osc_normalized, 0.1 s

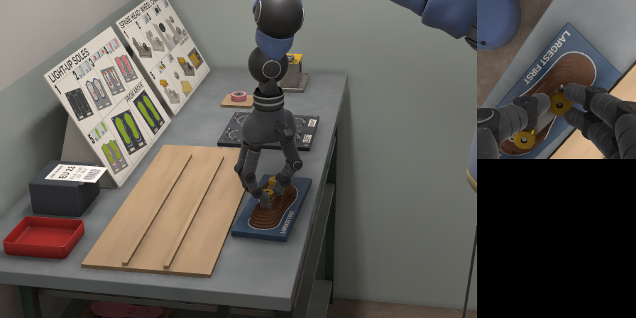R 599 -131 76, 0 0 -100, 97 23 0, 15, tips 0 -19 176, 15 18 178, -15 20 178. Camera 870 1295 789, -13 -90 -41, -99 16 -3

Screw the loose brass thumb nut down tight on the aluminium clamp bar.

[0.000, 0.000, 0.000, 0.000, 0.000, 0.000, 0.99, 0.000, -0.031, 0.013, 0.000, 0.019, 0.006, 0.000, 0.019, 0.006]
